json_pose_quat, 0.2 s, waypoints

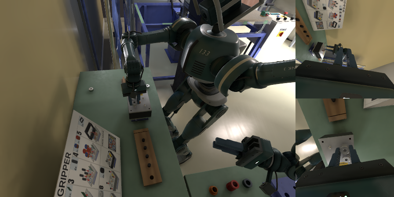R 446 19 146, -1 1 -100, 99 -14 -1, 28. L 314 407 301, 74 -67 0, -1 -1 100, 13. Base. Camera 620 505 728, -31 -61 -73, -91 41 4
{"right": {"position": [0.446, 0.019, 0.146], "rotation": [0.007, -0.756, -0.655, -0.002], "gripper": 0.028}, "left": {"position": [0.314, 0.407, 0.301], "rotation": [0.644, 0.650, 0.281, 0.291], "gripper": 0.013}, "base": [0.000, 0.000, 0.000]}

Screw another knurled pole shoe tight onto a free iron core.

{"right": {"position": [0.446, 0.019, 0.137], "rotation": [0.006, -0.761, -0.649, 0.000], "gripper": 0.000}, "left": {"rotation": [0.644, 0.651, 0.279, 0.289]}}
